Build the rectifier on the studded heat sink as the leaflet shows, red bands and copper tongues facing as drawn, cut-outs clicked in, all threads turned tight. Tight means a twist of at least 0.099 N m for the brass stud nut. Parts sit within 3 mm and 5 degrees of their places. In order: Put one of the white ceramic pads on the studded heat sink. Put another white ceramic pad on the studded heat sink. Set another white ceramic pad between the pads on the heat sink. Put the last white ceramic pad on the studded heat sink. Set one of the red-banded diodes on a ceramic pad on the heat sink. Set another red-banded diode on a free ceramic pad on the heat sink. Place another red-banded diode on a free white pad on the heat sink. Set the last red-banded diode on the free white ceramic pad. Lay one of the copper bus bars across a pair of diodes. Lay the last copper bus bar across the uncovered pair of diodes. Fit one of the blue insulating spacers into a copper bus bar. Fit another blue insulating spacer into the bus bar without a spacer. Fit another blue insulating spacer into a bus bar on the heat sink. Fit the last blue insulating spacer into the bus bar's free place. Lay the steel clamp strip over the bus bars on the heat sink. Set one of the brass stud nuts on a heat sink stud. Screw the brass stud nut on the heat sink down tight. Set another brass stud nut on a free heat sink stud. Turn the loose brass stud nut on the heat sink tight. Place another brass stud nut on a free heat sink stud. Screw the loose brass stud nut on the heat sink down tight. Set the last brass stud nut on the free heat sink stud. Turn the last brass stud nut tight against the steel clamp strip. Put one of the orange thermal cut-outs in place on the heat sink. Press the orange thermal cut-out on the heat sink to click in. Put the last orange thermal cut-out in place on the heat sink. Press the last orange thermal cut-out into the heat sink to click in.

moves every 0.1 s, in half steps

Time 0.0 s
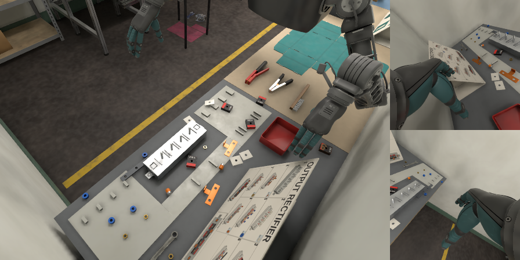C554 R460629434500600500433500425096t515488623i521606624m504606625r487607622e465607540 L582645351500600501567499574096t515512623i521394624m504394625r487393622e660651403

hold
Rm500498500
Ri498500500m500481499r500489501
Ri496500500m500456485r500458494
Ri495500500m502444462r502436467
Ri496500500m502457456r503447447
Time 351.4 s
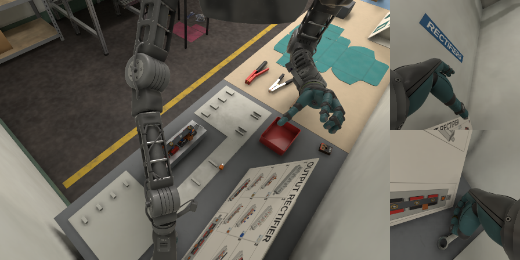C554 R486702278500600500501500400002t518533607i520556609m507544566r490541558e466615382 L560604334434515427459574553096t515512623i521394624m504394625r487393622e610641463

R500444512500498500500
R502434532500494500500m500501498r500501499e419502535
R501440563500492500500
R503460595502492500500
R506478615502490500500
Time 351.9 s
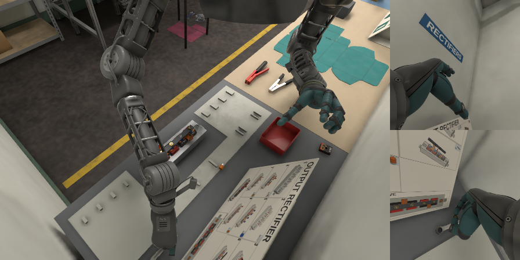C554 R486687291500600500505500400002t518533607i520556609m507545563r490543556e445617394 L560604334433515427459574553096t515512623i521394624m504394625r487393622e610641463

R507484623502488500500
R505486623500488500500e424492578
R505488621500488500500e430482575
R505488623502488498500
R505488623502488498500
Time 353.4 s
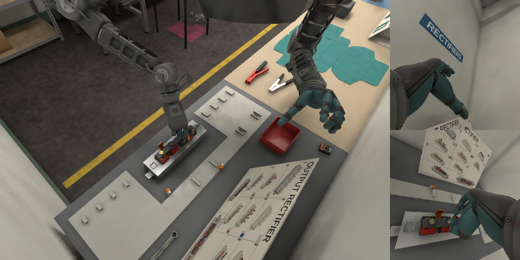C554 R490679376500600500532500405002t518533607i520556609m507545563r490543556e408596442 L560604334434515427459574553096t515512623i521394624m504394625r487393622e610641463

R498514502
R500514498
R500510500
hold
R500502500
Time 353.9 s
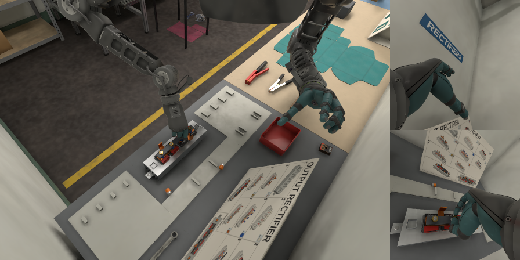C554 R489681377500600500532500405002t518533607i520556609m507545563r490543556e408598442 L560604334434515427459574553096t515512623i521394624m504394625r487393622e610641463

hold
hold
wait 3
R500500498495500497500
R499502496492500491500
R497504496490500490500
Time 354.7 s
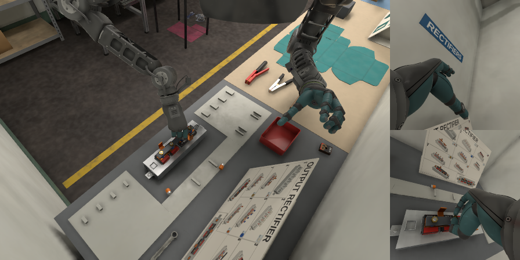C554 R489682376504600496532495405002t518533607i520556609m507545563r490543556e408597443 L560604334434515427459574553096t515512623i521394624m504394625r487393622e610641463

R497504496490500492500
R500506498495500495500
R500508500
R500510500
R500512500500500500500
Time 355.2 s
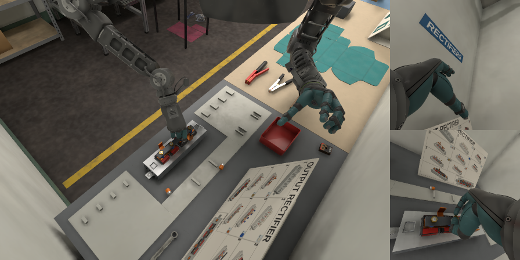C554 R490683375508599493531491405002t518533606i519557609m507545563r490543556e408597444 L560604334434515427459574553096t515512623i521394624m504394625r487393622e610640463

hold
Rt501503498i501491496r500501499
Ri500497500r500501500
Rt500503500m500500501r500500501
Rt500504500i500498500
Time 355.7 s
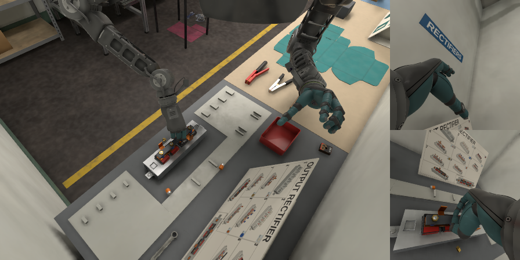C554 R489684376508599493531491405000t518536605i520549606m507545564r490543557e408597444 L560604334434515427459574553096t515512623i521394624m504394625r487393622e610641463

Rm500500502r500499502
R502502498t500504499i500497499
R502502498i500498499
R500500498
Rt501504499
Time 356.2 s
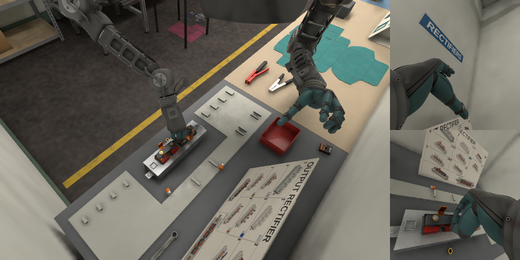C554 R489684376508599493531491405000t517536605i520548606m507545565r490542558e408597445 L560604334434515427459574553096t515512623i521394624m504394625r487393622e610641463

Rt501505499i501497498
hold
hold
R498488500500502500500t501504499i500498499
R492478503502508500500t501500500i499503500m500499503r500499503
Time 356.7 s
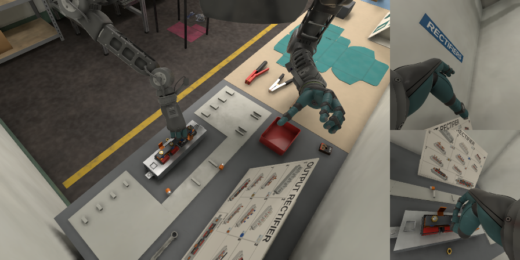C554 R489682376508599493530491405000t517538606i521548607m507545565r490542558e407596445 L561604334434515427459574553096t515512623i521394624m504394625r487393622e610641463

R478488512504522497500t500493500i498512501m500499507r500498506
R465504522503536495500t500489501i498518501m500499508r500498507
R458514528505548493500t499491501i497515501r500499505
R454518528507556493500
R457524524505558493500t500499500r500500501
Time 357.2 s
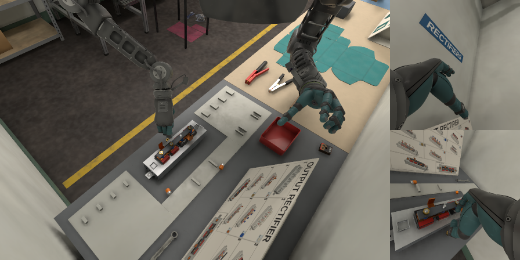C554 R479684382510599494490495401012t517528607i517566608m507543574r490540566e406593449 L560604334434515427459574553096t515512623i521394624m504394625r487393622e610641463

R463532521505558491500
R475540517503556491500
R484544511503550493500
R493540505501538494500e526546512
R496534501499528496500
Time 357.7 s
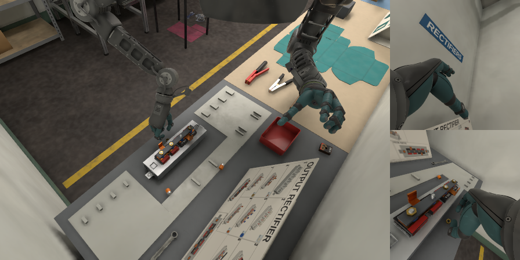C554 R474694385514599491448499414012t517528606i517567608m507543574r490540566e412603454 L561604334434515427459574553096t515512623i521394624m504394625r487393622e610641463

R498524498500518498500
R500518502502510500500
R500514502
R498512500
hold
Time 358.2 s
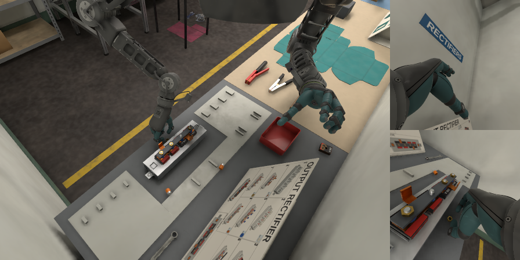C554 R474699385514599490443500418012t517528606i517567608m507543574r490540566e415608455 L560604334434515427459574553096t515512623i521394624m504394625r487393622e610641463

hold
R502500500
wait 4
R504504497
R509510494
R511520492500502498500
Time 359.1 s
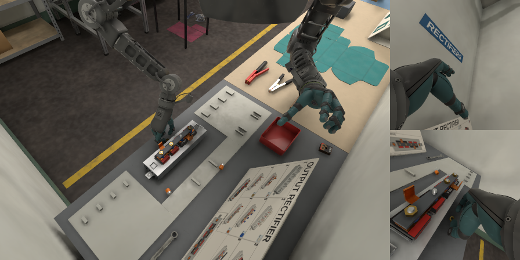C554 R475700384514599490443500418012t517528606i517567608m507543574r490540566e416609455 L560604334434515427459574553096t515512623i521394624m504394625r487393622e610641463

R507526495
R504522497
R500516500
R500508500
hold
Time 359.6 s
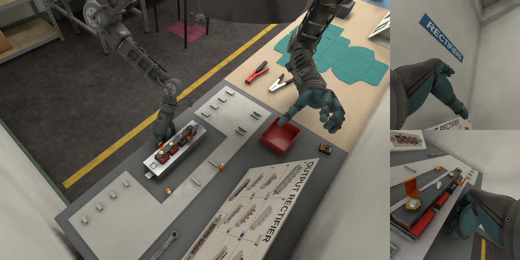C554 R476704384515598490442500419012t517528606i517567608m507543574r490540566e418613456 L560604334434515427459574553096t515512623i521394624m504394625r487393622e610641463

hold
Rt500505500i501495500
hold
Ri501495500
Ri500495500
Rt500501500i500495500
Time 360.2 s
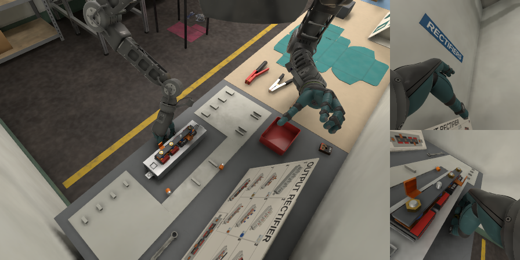C554 R476704384515598490442500419004t517533606i518560608m507543574r490540566e418613456 L560604334434515427459574553096t515512623i521394624m504394625r487393622e610641463

Rt500497500i500495500
Rt500496500i500497500
Rt500501499i500499499
Rt500504499i500498499m500500497r500500497
hold
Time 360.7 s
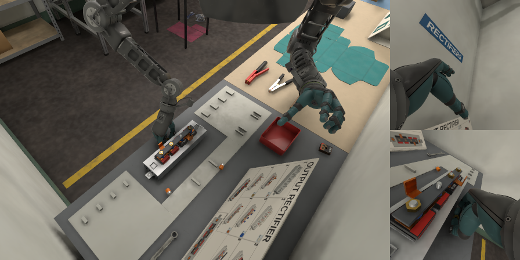C554 R476704384515598490442500419003t517532606i518557608m507544572r490540564e418613456 L560604334434515427459574553096t515512623i521394624m504394625r487393622e610641463

Rm500500497r500500497
Rm500500497r500501498
Rr500501498
hold
Ri501497498
R500502500 L500498500
